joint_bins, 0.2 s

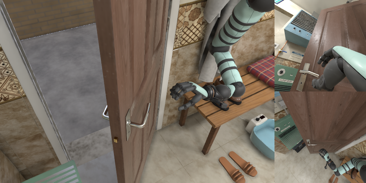R joints -156 -34 118 80 19 25, -14 330 1028, 0 96 -29, 32 28 91, 46, tips 15 16 124, 23 77 125, 5 77 125, -14 78 121, -35 78 110. Torso joints 333. Base. Camera -421 774 1664, 60 -37 -71, -52 -86 1

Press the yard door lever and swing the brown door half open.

126 128 128 130 128 128 124 128 128 128 128 128 128 128 128 128 128 128 128 128 128 128 128 128 130 128
